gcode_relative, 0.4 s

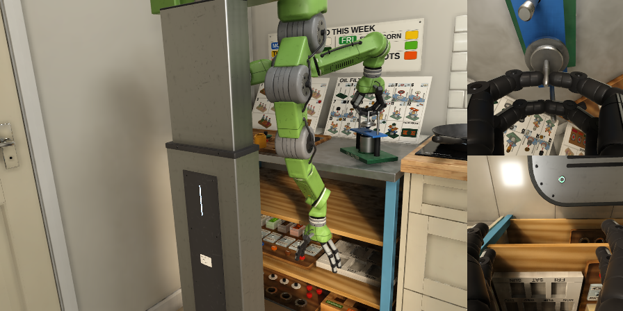R 211 -181 514, 0 0 -100, 0 100 0, 126, tips 18 -74 147, 18 74 147, -18 74 147, -18 -74 147. L 468 -250 1016, 20 16 -97, -63 78 0, 3, tips 18 10 131, 18 -9 131, -18 -6 129, -18 6 130. Base. Camera -904 -747 1247, 74 62 -25, 63 -77 -6

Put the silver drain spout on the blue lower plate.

T2 G91 G1 X0.4 Y1.2 Z-11.3 A-0.3 B-1.5 C0.0 S0.0
